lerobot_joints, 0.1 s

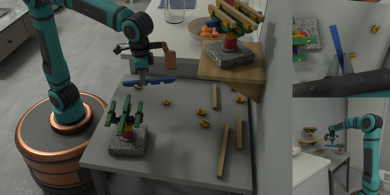R joints 29 0 99 0 81 -40, 584 -286 171, 0 0 -100, -20 98 0, 13. Base. Camera 762 -1138 805, -15 76 -64, 99 14 -7
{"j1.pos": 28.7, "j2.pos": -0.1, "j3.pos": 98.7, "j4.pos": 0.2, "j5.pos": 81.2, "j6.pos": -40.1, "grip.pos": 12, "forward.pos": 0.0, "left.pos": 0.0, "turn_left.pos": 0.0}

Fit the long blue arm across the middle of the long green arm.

{"j1.pos": 33.0, "j2.pos": 0.4, "j3.pos": 95.7, "j4.pos": 0.0, "j5.pos": 83.9, "j6.pos": -41.6, "grip.pos": 0, "forward.pos": 0.0, "left.pos": 0.0, "turn_left.pos": 0.0}
